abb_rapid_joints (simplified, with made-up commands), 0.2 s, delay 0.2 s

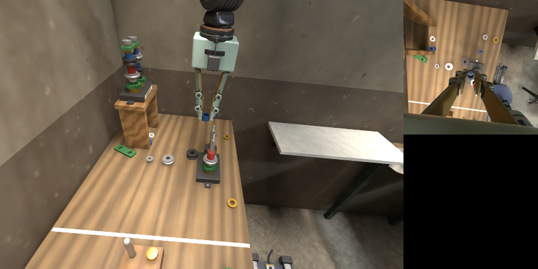R joints -14 31 100 0 47 42, 772 183 233, 2 1 -100, -48 -88 -2, 25. Torso joints 143. Base. Camera 301 462 566, 68 -39 -62, -44 -89 8
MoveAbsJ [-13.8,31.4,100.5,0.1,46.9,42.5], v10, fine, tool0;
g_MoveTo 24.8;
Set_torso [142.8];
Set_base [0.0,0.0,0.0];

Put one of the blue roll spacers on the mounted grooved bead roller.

MoveAbsJ [-13.3,28.8,104.5,0.1,46.7,42.0], v80, fine, tool0;
g_MoveTo 14.2;
Set_base [0.0,0.1,0.0];
